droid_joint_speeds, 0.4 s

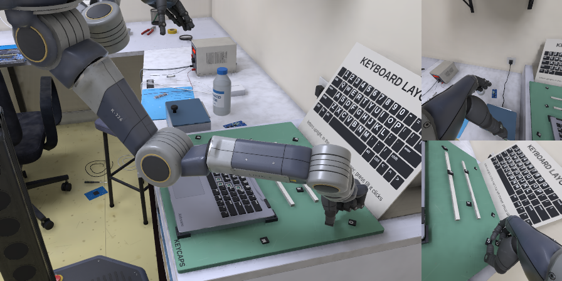R joints 47 49 -3 45 40 -80 -81, 549 -515 28, 10 -6 -99, 84 54 5, 4, tips 18 32 107, 18 58 108, 6 44 68, -10 40 60, -21 40 54. L joints -62 84 70 127 -54 -95 -20, 451 136 283, 16 -48 -86, -91 -41 6, 96, tips 15 12 123, 21 -106 124, 4 -106 125, -13 -107 122, -28 -104 102. Torso joints 662. Base. Camera 46 -962 607, 36 77 -53, 90 -43 0

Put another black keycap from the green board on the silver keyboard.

[-0.06, -0.97, 0.02, 1.39, 0.05, 0.34, 0.35, 1.00, 0.000, 0.000, 0.000, 0.000, 0.000, 0.000, 0.000, 0.000, -0.004, 0.000, 0.002, -0.001, 0.000, 0.001, -0.003, 0.00, -0.01, 0.01, 0.00, 0.01, 0.01, 0.00, 0.00, 0.000, 0.000, 0.000, 0.000, 0.000, 0.000, 0.000, 0.000, 0.000, 0.000, 0.000, 0.000, 0.000, 0.000, 0.000, 0.002, 0.000, 0.000, 0.000]
